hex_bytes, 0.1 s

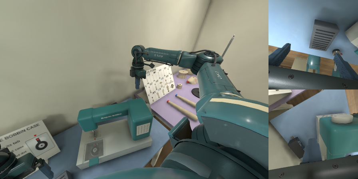R 20 322 470, -1 99 -11, 42 -10 -90, 0. L -366 465 45, 19 95 -23, 76 0 65, 110. Base. Head -38 36. Camera 620, 0 59 81, 100 0 0

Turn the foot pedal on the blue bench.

800800800800800800FF07ED85D8C28077C6802000800800800800800
